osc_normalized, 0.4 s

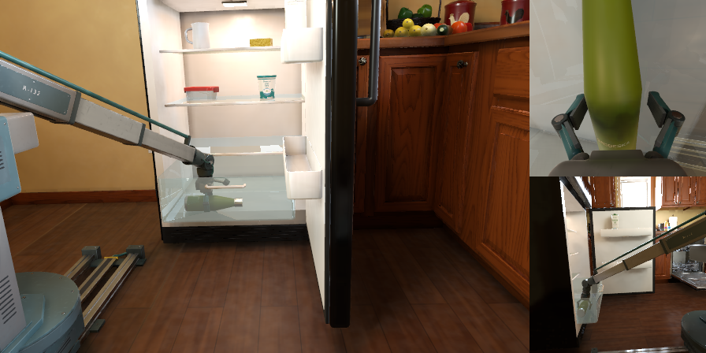R 888 -411 205, 21 0 -98, -98 -1 -21, 92. Base. Camera -852 -754 812, 96 4 -26, 4 -100 -3

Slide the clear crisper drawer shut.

[-0.039, -0.002, 0.165, 0.000, 0.000, 0.000, -0.99, 0.000, 0.000, 0.000]
